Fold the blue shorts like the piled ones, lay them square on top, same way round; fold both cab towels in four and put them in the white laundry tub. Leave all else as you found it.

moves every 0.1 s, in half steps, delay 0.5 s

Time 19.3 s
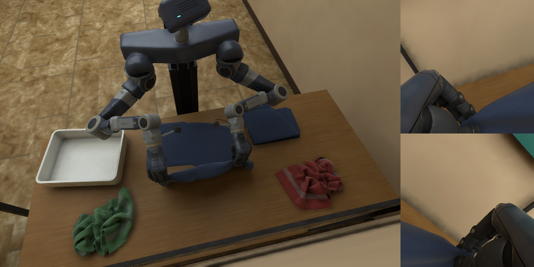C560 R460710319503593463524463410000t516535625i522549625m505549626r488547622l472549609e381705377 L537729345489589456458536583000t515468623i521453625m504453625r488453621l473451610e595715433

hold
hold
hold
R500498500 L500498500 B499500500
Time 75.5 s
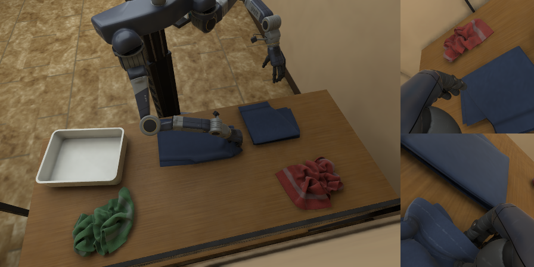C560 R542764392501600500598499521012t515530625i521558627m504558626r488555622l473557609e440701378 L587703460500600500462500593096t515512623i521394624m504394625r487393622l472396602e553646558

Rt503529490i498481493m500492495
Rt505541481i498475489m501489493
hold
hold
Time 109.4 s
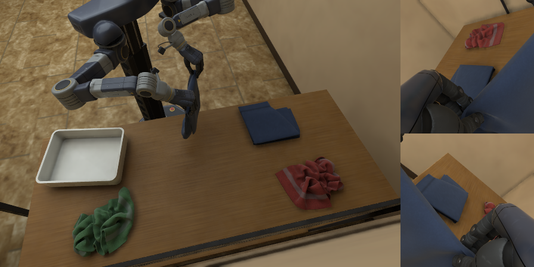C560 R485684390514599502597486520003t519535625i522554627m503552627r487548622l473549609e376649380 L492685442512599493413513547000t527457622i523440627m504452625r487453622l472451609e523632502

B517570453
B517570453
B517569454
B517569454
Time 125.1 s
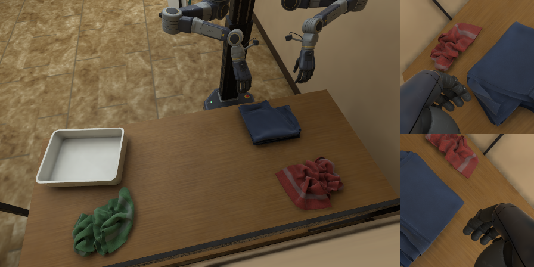C560 R550706442497600506541507409057t515510624i521583625m504583625r488584622l472585609e464644484 L623705458500600507500493600057t515489624i521417625m504417625r487417622l472415609e689643525

R516520505500504500500t500483500i500517500m500517500r500517500l500514496 L503520492500518498500t500517500i500484500m500483500r500483500l500488497
R522530506502504500500t501479499i500519500m500520500r500521500l500516494 L507532485500526498500t500520499i500482500m500479500r500478500l500485494
R524532504502506500500m500515500l500509495 L507534483502528500500t500515498l500488494
R524532506502506500500i500506499l500506497 L507534485502528500500i500493499
R523532508502506500500t500498499i500503499 L507532487500528498500
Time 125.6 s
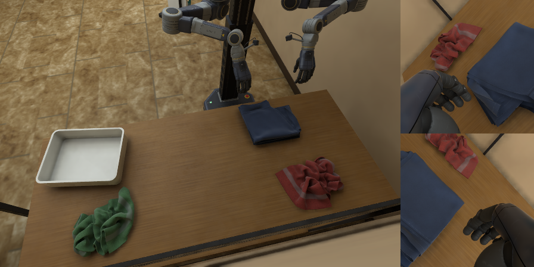C560 R550705442497600506541507409057t515510624i521583625m504583625r488584622l472585609e464644484 L623705458500600507500493600057t515489624i521417625m504417625r487417622l472415609e689643525

R521532508 L507532489500528498500t500501500m500499500e500522498
R523532508500504502500e532516477 L505532486500528500500e501520492
R524532506502506502500e532514475 L505532484502528500500
R524532506502506500500e528514478 L507532485500528500500
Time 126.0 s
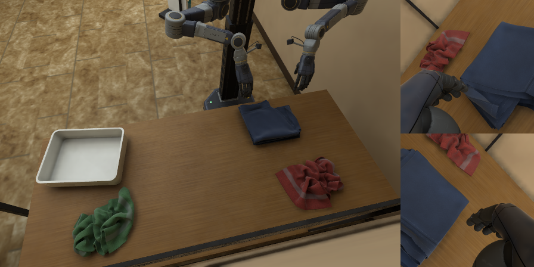C560 R554711443497600508538508408096t515490624i521603625m504604625r488605622l472601604e468647479 L624712454502600508518491598096t515509624i521397625m504396626r487394622l473401605e690648525

R521532508502506500500e530520480 L505534486500528500500
R522530506500506500500 L505532486502528498500
R522532506500504500500 L505532486502528498500
R523532508502504500500 L505532484500528498500
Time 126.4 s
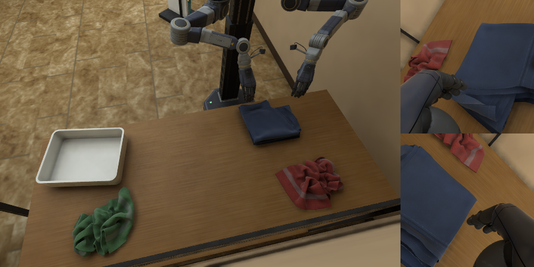C560 R559719444497600509534509406096t515488623i521603625m504607625r488606622l472604602e474651474 L626719451505600508538490592096t515512623i521394624m504394626r487393622l472397603e690653525

R523532508502506500500 L505532484500528498500
R522532506502506500500 L507532487500528500500
R522530506500506500500e533518487 L505532486500528500500
R524530506500506500500 L505532486502528498500
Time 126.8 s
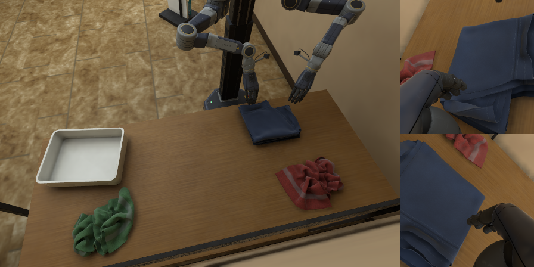C560 R565726445497599510530511405096t515488623i521603625m504607625r488606622l472604602e481656469 L627727447507599509557489581096t515512623i521394624m504394626r487393622l472397603e689659522

R524532506502504500500 L505532484502528498500
R522532506502504500500 L507532485500528498500e478522474
R516524505500504500500 L505526490500522498500e482514478
R506510504 L500510498500510500500
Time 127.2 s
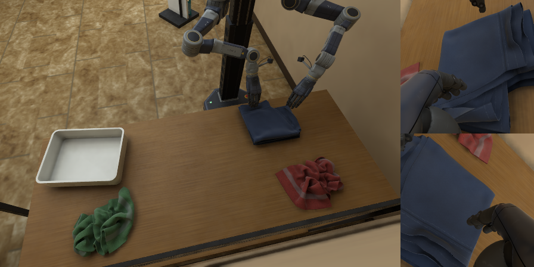C560 R570734446497599512526513404096t515488623i521603625m504607625r488606622l472604602e487662466 L629734443509599508574488567096t515512623i521394624m504394626r487393622l472397603e686667519

L498500502
R498498504500500500500
hold
R500498500
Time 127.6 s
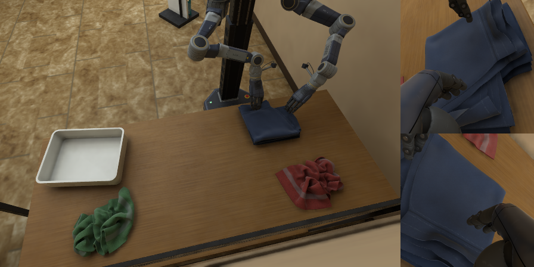C560 R575741447497599514522514403096t515488623i521603625m504607625r488606622l472604602e494666464 L631742439512599507586486549096t515512623i521394624m504394626r487393622l472397603e682673514

hold
L500500498
hold
hold
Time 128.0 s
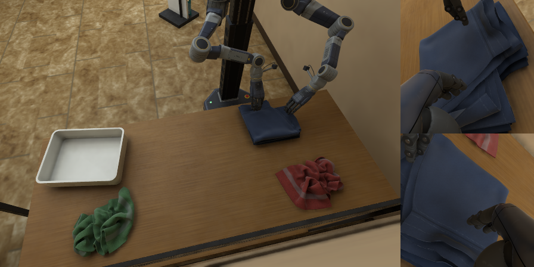C560 R576743447497599513521514403096t515488623i521603625m504607625r488606622l472604602e495667463 L631744439512599506588486545096t515512623i521394624m504394626r487393622l472397603e681674513

hold
L500498502
hold
hold
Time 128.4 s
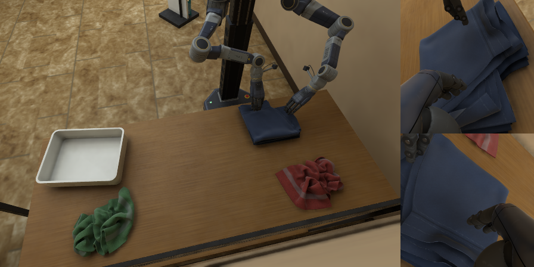C560 R576743447497599514521514403096t515488623i521603625m504607625r488606622l472604602e495667463 L631744439512599506588486545096t515512623i521394624m504394626r487393622l472397603e681674513

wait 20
L498510502
L496522502
L496524502
L498524502
L498524502
L498522502
